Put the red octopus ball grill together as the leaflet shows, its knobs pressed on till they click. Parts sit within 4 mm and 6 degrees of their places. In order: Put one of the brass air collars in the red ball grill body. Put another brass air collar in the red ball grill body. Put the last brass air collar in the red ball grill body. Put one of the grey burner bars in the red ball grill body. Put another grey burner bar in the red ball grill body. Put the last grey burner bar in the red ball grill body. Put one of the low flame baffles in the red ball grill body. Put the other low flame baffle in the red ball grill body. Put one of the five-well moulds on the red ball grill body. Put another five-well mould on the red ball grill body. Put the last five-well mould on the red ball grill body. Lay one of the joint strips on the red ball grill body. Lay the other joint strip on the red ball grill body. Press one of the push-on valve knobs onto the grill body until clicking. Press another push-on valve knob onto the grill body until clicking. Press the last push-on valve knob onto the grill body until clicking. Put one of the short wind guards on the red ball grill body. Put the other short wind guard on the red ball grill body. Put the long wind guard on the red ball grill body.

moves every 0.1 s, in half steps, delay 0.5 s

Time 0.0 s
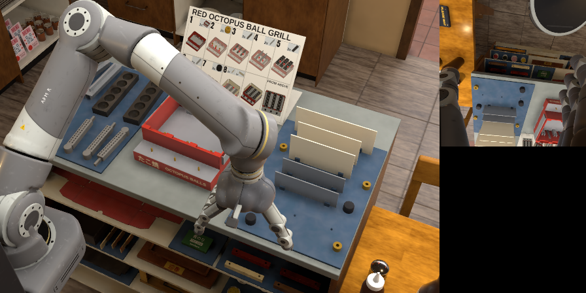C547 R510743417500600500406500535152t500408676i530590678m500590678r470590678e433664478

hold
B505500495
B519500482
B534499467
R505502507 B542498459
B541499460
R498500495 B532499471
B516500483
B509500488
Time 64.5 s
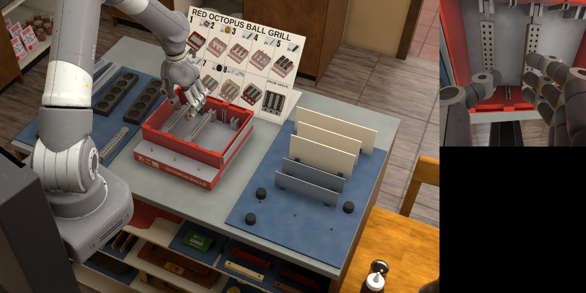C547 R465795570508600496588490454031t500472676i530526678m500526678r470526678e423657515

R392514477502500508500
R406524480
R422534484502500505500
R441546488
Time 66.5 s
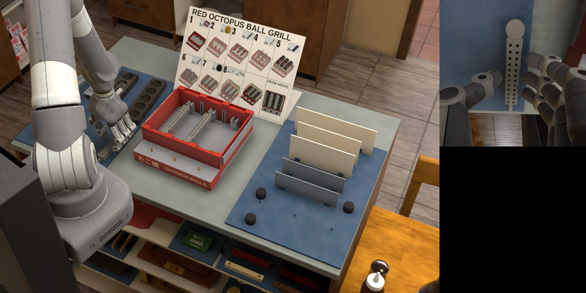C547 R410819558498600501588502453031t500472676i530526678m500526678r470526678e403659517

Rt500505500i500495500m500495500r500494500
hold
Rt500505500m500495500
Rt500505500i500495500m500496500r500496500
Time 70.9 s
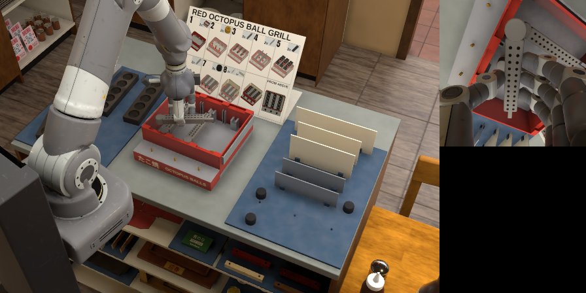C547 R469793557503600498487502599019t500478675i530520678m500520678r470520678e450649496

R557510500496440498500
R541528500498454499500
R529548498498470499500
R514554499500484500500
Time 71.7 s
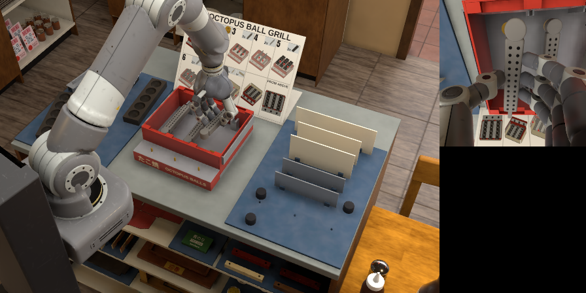C547 R494796556505600497416506553019t500478675i530520678m500520678r470520678e466656493

hold
R502504501503500504500
R504512502503498506500
R504514500
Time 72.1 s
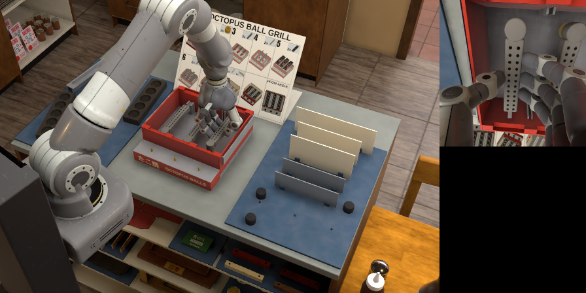C547 R496806556505600497412506547019t500478675i530520678m500520678r470520678e470663497

R502514501499500497500
R496514503497500494500
R496514503497500494500
R498506499498500495500
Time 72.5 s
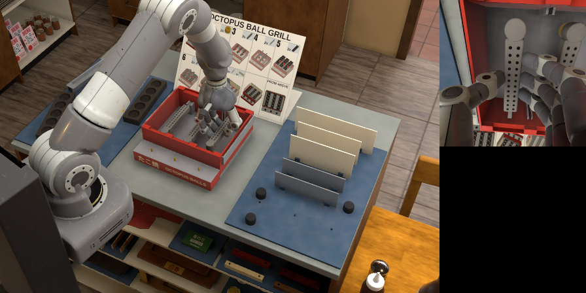C547 R495807556504600498412505547019t500478675i530520678m500520678r470520678e471663496

R498500499
hold
hold
hold
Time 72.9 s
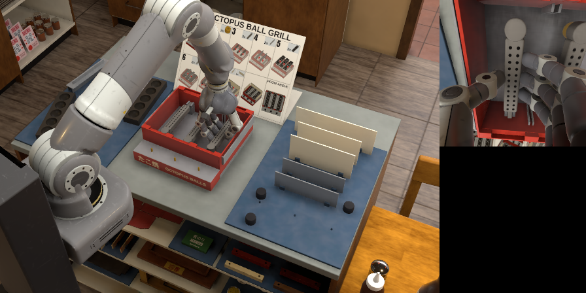C547 R496810557505600497411506546019t500478675i530520678m500520678r470520678e472665498

hold
hold
R501500498
hold
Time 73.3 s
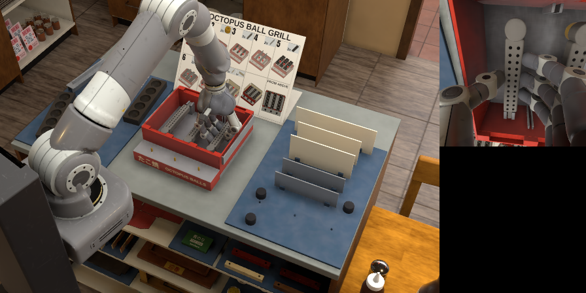C547 R496811557507600497412508546019t500478675i530520678m500520678r470520678e470666500

hold
R500500500t500511496i500494498m500494498r500493497
Rt500504499i500498499m500498499r500498499
Rt500499500i500501500m500501500r500501500
Rt500498500i500502500m500502500r500502500
Rt500497500i500503500m500503500r500503500
Ri500502500
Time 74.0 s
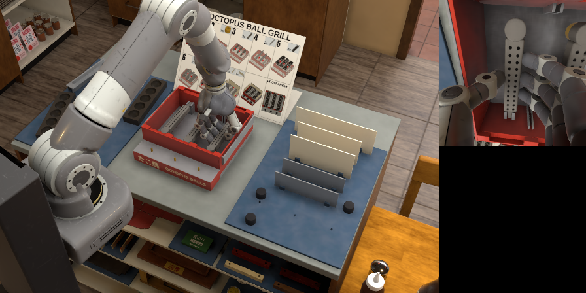C547 R496812557507600496412508546019t500478675i530520678m500520678r470520678e470666500

hold
R501500498
Rt500498500
hold
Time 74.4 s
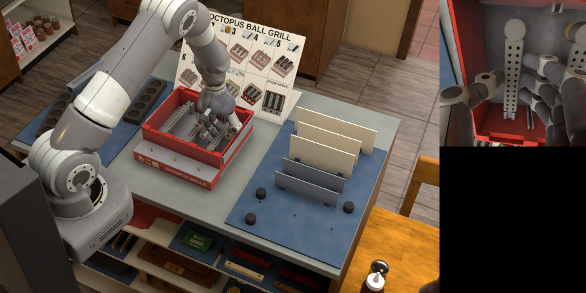C547 R496811557508600496412508546023t500476676i530522678m500522678r470522678e470666500

hold
R504468497
R507434495501504503500i500497500m500496500r500496500
R523424479504518502500i500496500m500495500r500495500
R546434459507534499500i500496500r500495500
R571462441509550500500i500496500m500496500r500496500
R590490429511562501500t500507498i500498499m500497499r500497499
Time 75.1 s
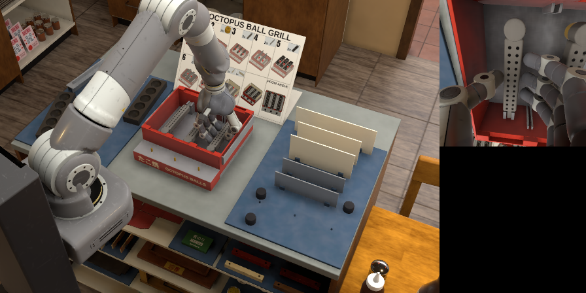C547 R495811557508600496412509546026t500475676i530523678m500524678r470523678e470666500

R595506423512568502500t500503500i500498500m500498500r500499500
R595508423514568503500t500504500
R594508422514566503500t500503501
R595508423512566502500
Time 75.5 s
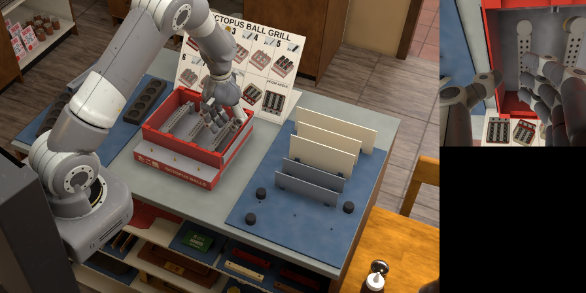C547 R503795550508600499422506562023t500474676i530520678m500519678r470519678e469655488

R595508423511566504500t500506498i500497499m500496499r500496499
R593508423513566505500t500515494i500491497m500491497r500491497
R587510429513562505500t500503499i500499500m500499500r500498499
R576512437512554507500t500497502i500502501m500503501r500503501
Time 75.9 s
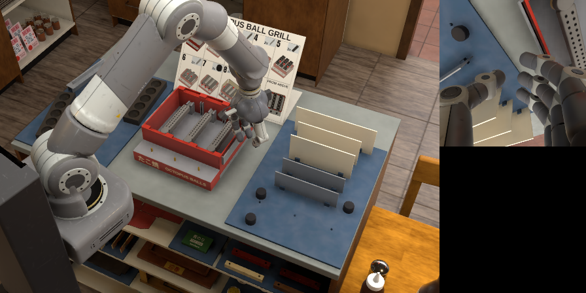C547 R524796534506600505463497593017t500477675i530518678m500517678r470517678e476656478

R558516452509540505500i500505502
R542518466505528503500
R521512482504516502500t500498501
hold
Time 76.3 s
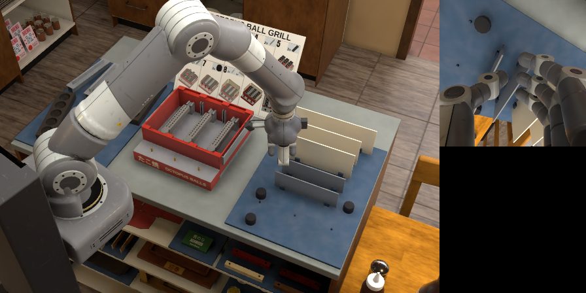C547 R546798517507599511515488598003t500486673i530513676m500512676r470512677e485660468

hold
hold
hold
hold
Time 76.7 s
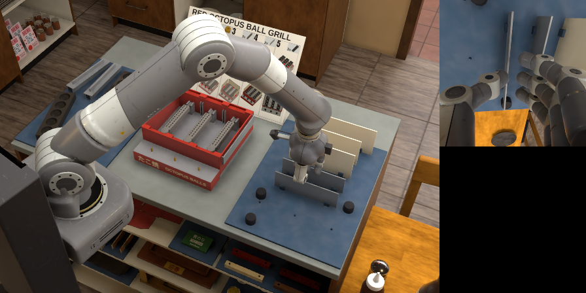C547 R558802507507599515542483589012t500481676i530517678m500516678r470517678e490665464

R500516500498500499500
R503532499496500498500
R502536501
R502532501
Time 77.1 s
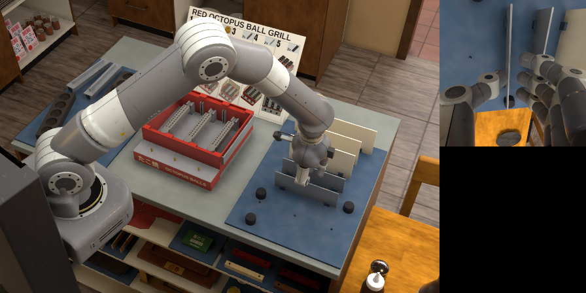C547 R558802507507599516543483589012t500481676i530517678m500516678r470517678e490665464

R498526499500500500500
R500518500
hold
hold
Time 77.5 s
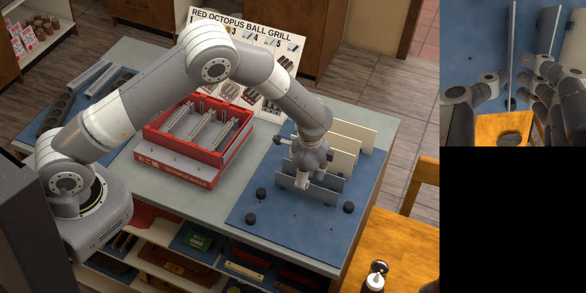C547 R558808507508599514543484589012t500481676i530517678m500516678r470517678e492668466

R498500499t500504500i500496500m500496500r500496500
Rt500505500i500495500r500495500
Rt500505500m500495500r500495500
Rt500505500i500495500m500495500r500495500
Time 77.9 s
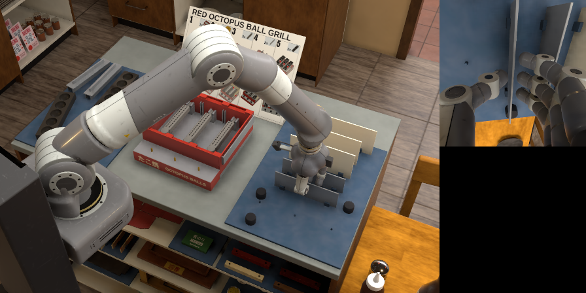C547 R558812507507599514543484589012t500481676i530517678m500516678r470517678e494670466

Rt500505500i500495500m500495500r500495500
Rt500505500i500495500m500495500r500495500
Rt500505498i500498499m500498499r500497499
Rt500516492i500493496m500492496r500492496
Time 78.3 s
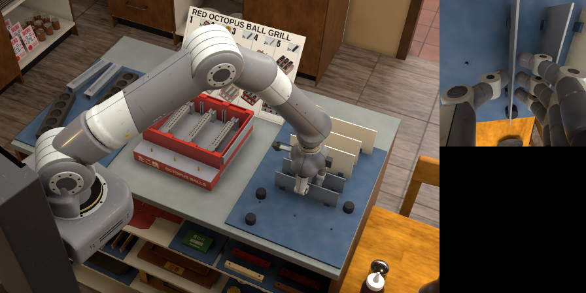C547 R558812507508599514543484589006t500484676i530514678m500513678r470513678e494671466

Rt500526485i500487493m500487493r500487493
Rt500528484i500486493m500485493r500486493
Rt500528484i500485493m500485493r500485493
hold
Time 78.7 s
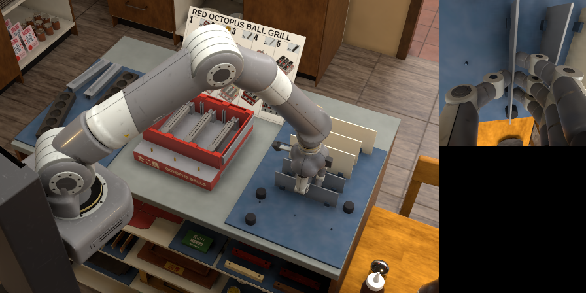C547 R558812507508599514543484589000t500487677i530510679m500510679r470510679e494670466

hold
R500468500
R499438502500498500500
R492422507498494499500
R478422515497488501500
R459430532497476501500
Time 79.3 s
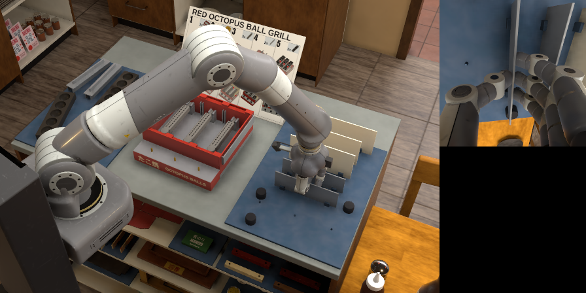C547 R558812507508599514543484589000t500489675i530509677m500509678r470509678e494671466

R443440546496464500500
R426460560493454501500
R413478571493446501500
R408486575495442502500
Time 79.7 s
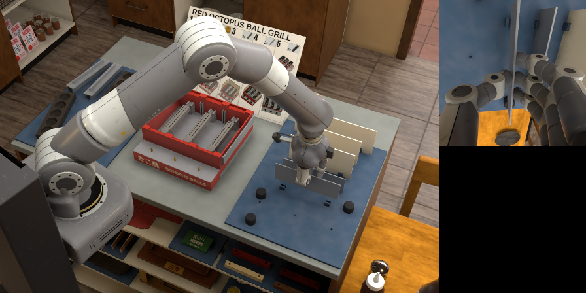C547 R557801507508599514541484590000t500489675i530509677m500509678r470509678e489664465

R409488573496442500500
R407488572497442501500
R407488572496442503500
R407488572496444503500
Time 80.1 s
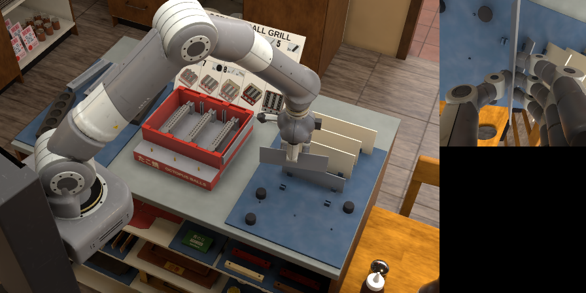C547 R545788517505599512516487598000t500489675i530509677m500509678r470509678e480654467

R408490575499444502500
R409492573501442503500
R412494568500444504500
R426500560501454503500
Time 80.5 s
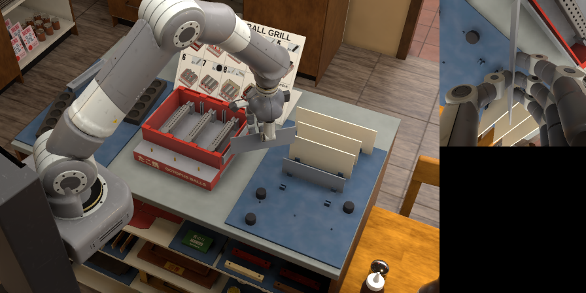C547 R522785535499600509466491594000t500489675i530509677m500509678r470509678e473651473

R439508548501464503500
R456516535501472503500
R471524523501482503500
R485518510502490501500
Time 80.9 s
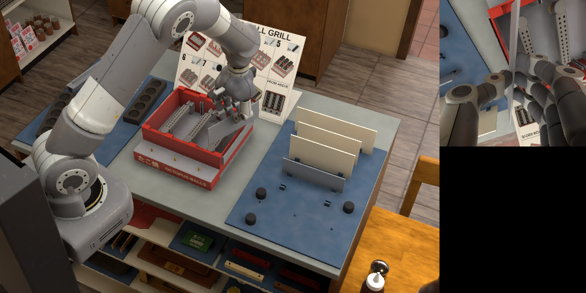C547 R503783549495600507433491573000t500489675i530509677m500509678r470509678e471651478

R496504503
hold
hold
R500500500
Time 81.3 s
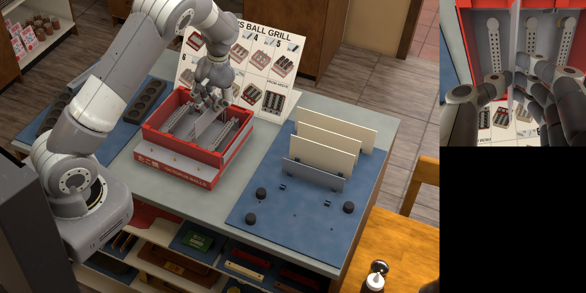C547 R488786561491599505413490548000t500489675i530509677m500509678r470509678e471655486

hold
R500504500
R503512499
R504522500
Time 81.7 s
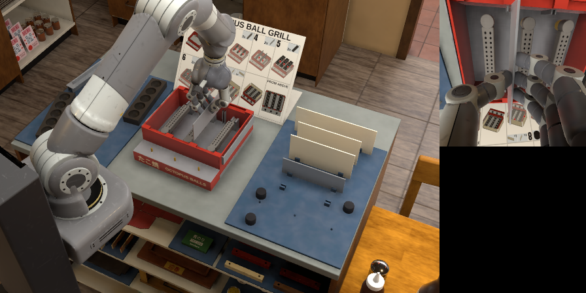C547 R487787562491599505412489546000t500489675i530509677m500509678r470509678e471655486

R502532501
R500532500
R500524500
R500512500
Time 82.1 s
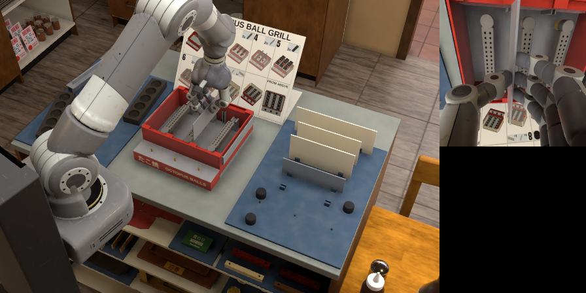C547 R487788562491599505412489546000t500489675i530509677m500509678r470509678e472656486

hold
hold
hold
R500522500
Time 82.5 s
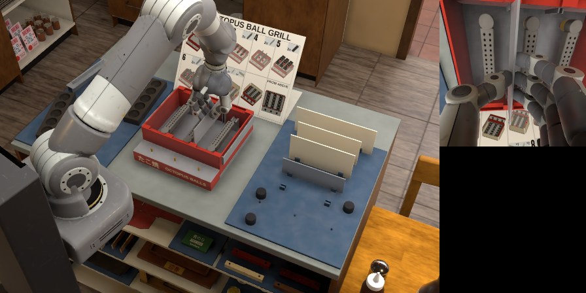C547 R488794562490599505412489546000t500489675i530509677m500509678r470509678e473659488

R500546500
R500552500
R500544500
R498532499
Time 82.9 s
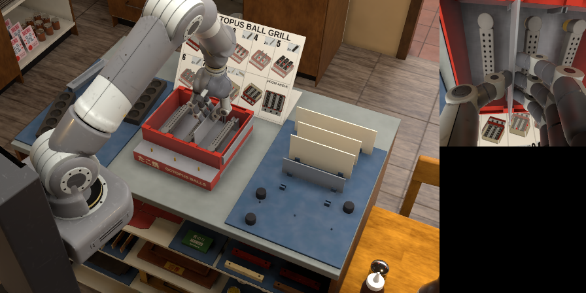C547 R488796562491599505412489546000t500489675i530509677m500509678r470509678e474660489

R500520500
R500510500
hold
hold
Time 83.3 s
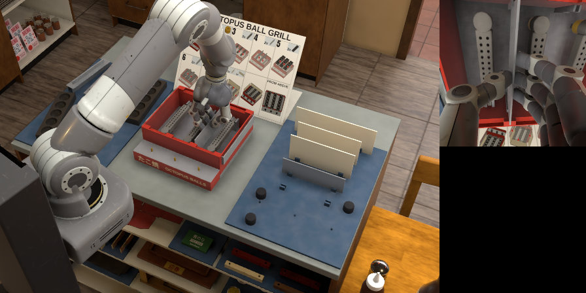C547 R488806562490599505412489546000t500489675i530509677m500509678r470509678e477666493

Rt500521489i500489496m500488495r500488495
Rt500507497i500496499m500496499r500496499
Rt500499500i500501500m500501500r500501500
Rt500498500i500502500m500502500r500502500
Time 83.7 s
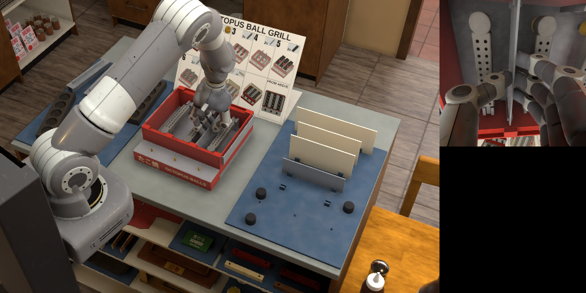C547 R488809562491599505412489546000t500489675i530509677m500509678r470509678e477667494

Rt500497500i500503500m500503500r500503500
Rt500496500i500504500m500504500r500504500
Rt500494500i500505500m500505500r500506500
Rt500496500
Rm500503500
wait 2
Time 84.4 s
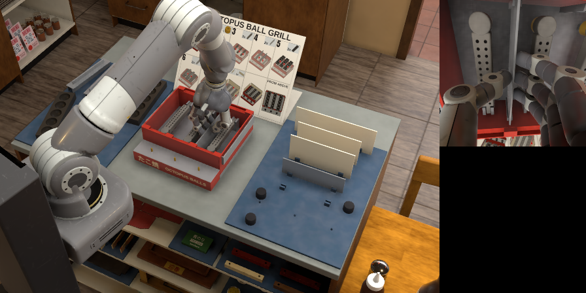C547 R488809562491599505412489546002t500486676i530512678m500511678r470511678e477667494

hold
R506470497500504500500
R514442492500508500500
R534434480500520500500
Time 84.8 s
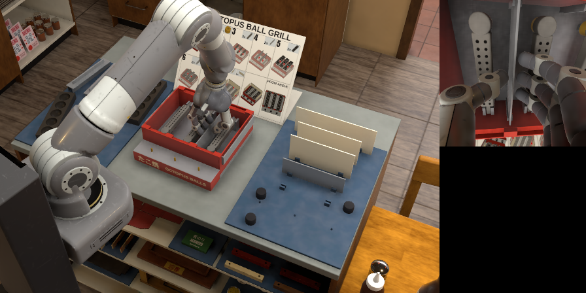C547 R488809562491599505412489546011t500482676i530516678m500516678r470517678e477667494

R558444466498532499500
R579464457498544499500
R593482448501554498500
R598496447501556498500
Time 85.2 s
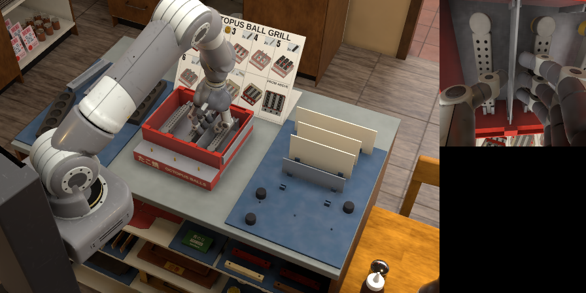C547 R488807562491599505412489547012t500481676i530517678m500517678r470517678e477666493

R599506445501556498500
R599510445501558498500
R599510445503558499500
R598508447504556500500
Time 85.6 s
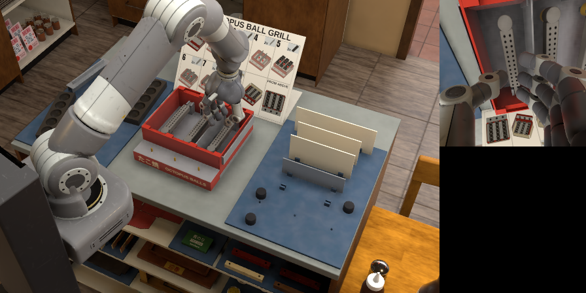C547 R503794554494600507430490570012t500481676i530517678m500517678r470517678e476658483

R599510445504556500500
R596512446504556500500
R595512448504554500500
R586512452505550498500
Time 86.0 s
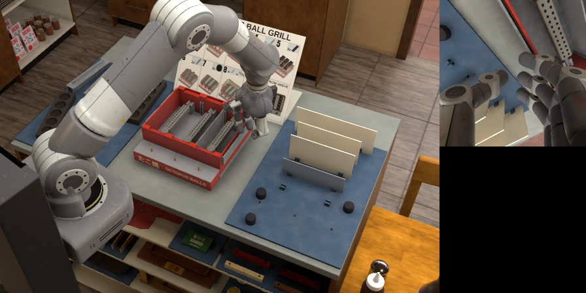C547 R522795543498600510462490592012t500481676i530517678m500517678r470517678e479659479

R574514457505544498500
R557516467504534500500
R540518477503522499500
R522512489501512498500
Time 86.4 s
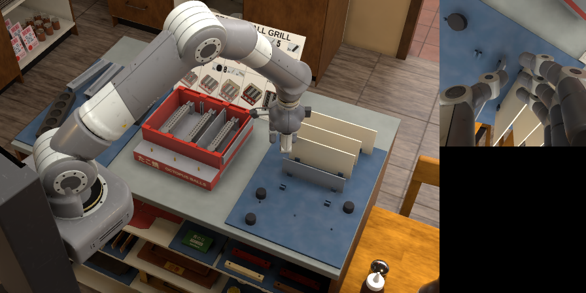C547 R545797531502599513505487599012t500481676i530517678m500517678r470517678e486664475

hold
hold
hold
R500516500
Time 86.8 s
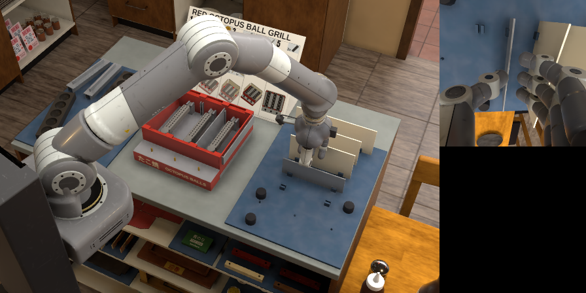C547 R563801521506599515540484590012t500481676i530517678m500517678r470517678e492671472

R500532500
R500536500
R500532500
R498524499
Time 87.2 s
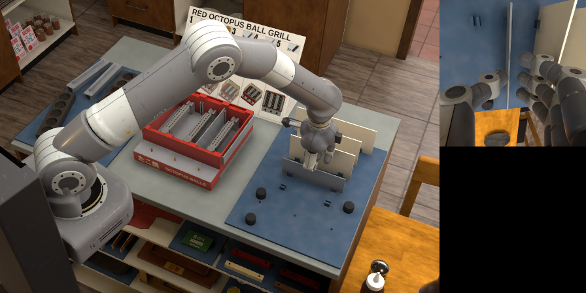C547 R565802520507599515543483589012t500481676i530517678m500517678r470517678e493672472

R498518499
R500508500
hold
R500500500
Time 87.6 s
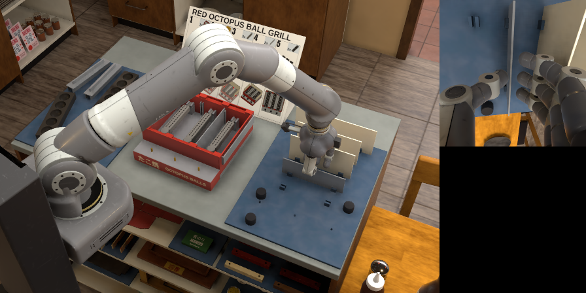C547 R565808520507599515543483589012t500481676i530517678m500517678r470517678e494675473

Rt500505500i500495500m500495500r500495500
hold
Ri500495500m500495500r500495500
Rt500505500i500495500m500495500r500495500
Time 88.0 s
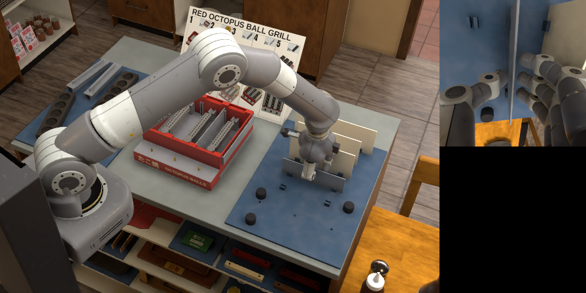C547 R564812520508599515543483589012t500481676i530517678m500517678r470517678e496677473

Rt500505500i500495500m500495500r500495500
R500500500499500502500t500502500i500495500m500495500r500495500
Rt500510495i500495497m500495497r500495497
Rt500520489i500490495m500490495r500490495
Rt500529483i500486493m500486493r500486493
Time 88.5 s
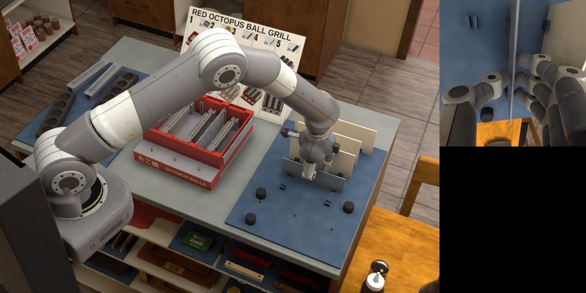C547 R565812520508599515543483589004t500485676i530512678m500512678r470513678e496677473

Rt500527484i500486493
Rt500527484i500485493m500485493r500485493
Rt500527485
hold
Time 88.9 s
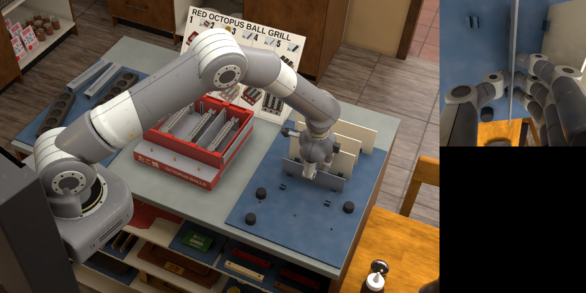C547 R565812520507599515543484589000t500487676i530509679m500509679r470509679e496678474

hold
R500468500
R497438501
R495420502498496499500
R488418505498494499500
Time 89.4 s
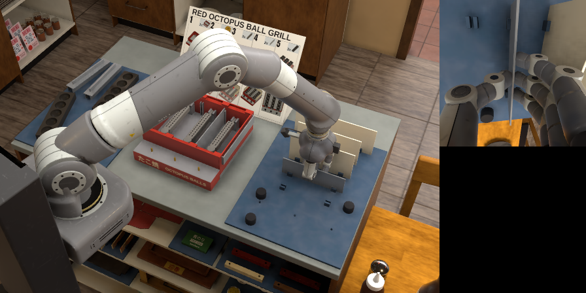C547 R565812520507599515543484589000t500489675i530509678m500509678r470509678e496678474

R479420513500490500500
R467424518497484501500
R448434528496476500500
R428448543496468500500
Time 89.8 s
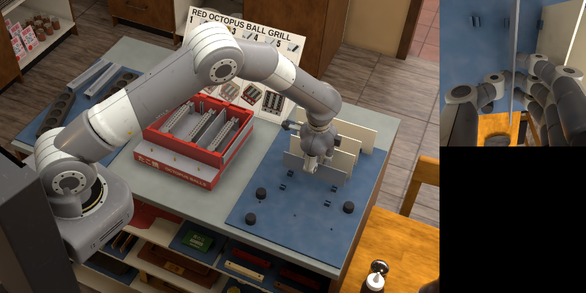C547 R564803520507599515543484589000t500489675i530509678m500509678r470509678e494673473

R411468549496460500500
R401484555495454502500
R398498556495452502500
R397504557496452500500
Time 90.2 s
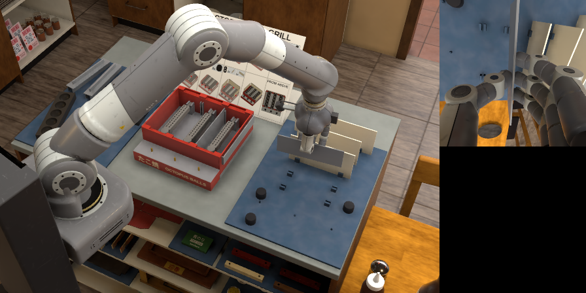C547 R558786523507599514533485593000t500489675i530509677m500509677r470509678e486662471

R398506556496454500500
R397504555497454501500
R397506555496452503500
R398506556496452503500
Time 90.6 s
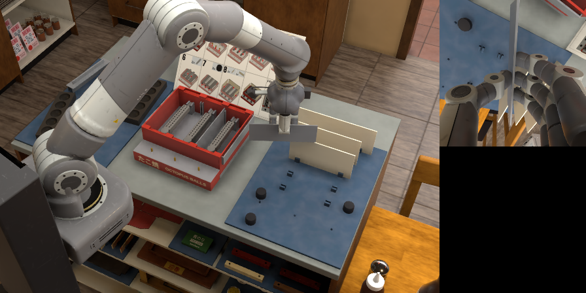C547 R538780535503599512501488599000t500489675i530509677m500509677r470509678e477654473

R397506557499454502500
R397506557501454503500
R397506555501452503500
R399508554501454503500
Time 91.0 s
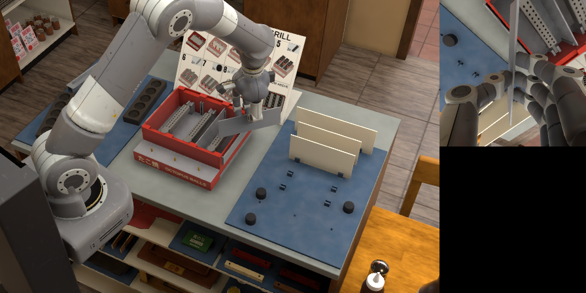C547 R515781547499600510465491593000t500489675i530509677m500509677r470509678e470650478

R412508547501460503500
R428510540501466503500
R444514531501474503500
R461518522501482503500
